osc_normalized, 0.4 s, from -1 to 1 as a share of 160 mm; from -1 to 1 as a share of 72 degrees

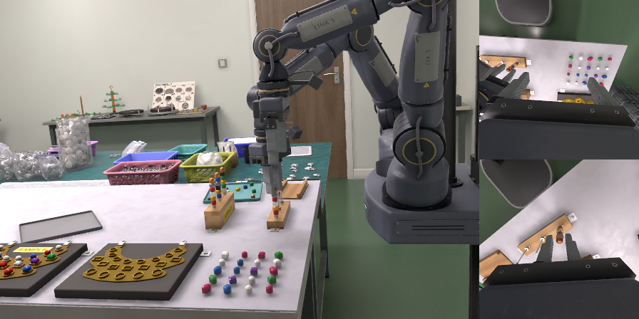R 402 167 956, -4 -2 -100, 48 88 -4, 23. L 363 331 1079, 0 0 -100, 2 100 0, 110. Base. Camera 208 1390 1297, 22 -95 -21, -98 -20 -8

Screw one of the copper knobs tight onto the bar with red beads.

[0.000, 0.002, 0.009, 0.002, 0.002, 0.665, 0.59, 0.000, 0.000, 0.000, 0.000, 0.000, 0.000, -1.00, 0.000, 0.000, 0.000]
